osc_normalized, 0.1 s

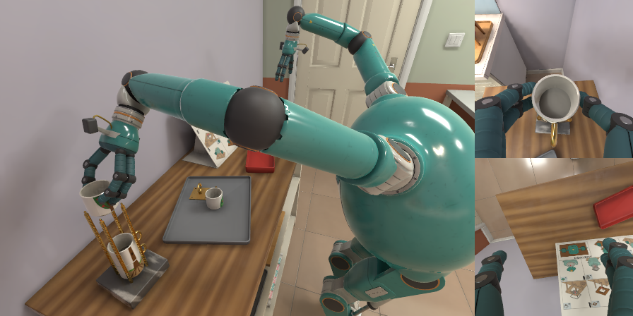R 494 -353 315, 14 0 -99, 0 100 0, 126, tips 0 -75 146, 12 74 147, -12 74 147. L 538 572 282, -4 71 -70, 100 4 -2, 52, tips 0 38 145, 12 -30 146, -12 -32 146. Base. Camera 102 743 574, 45 -72 -53, -86 -50 -5

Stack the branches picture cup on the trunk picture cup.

[0.000, 0.000, 0.000, 0.000, 0.000, 0.000, -1.00, 0.000, 0.000, 0.000, 0.000, 0.000, 0.000, 0.000, 0.000, 0.000, 0.001, 0.000, -0.089, 0.000, 0.000, 0.000, 0.41, 0.000, 0.000, 0.000, 0.000, 0.000, 0.000, 0.000, 0.000, 0.000, 0.000, 0.000, 0.000]
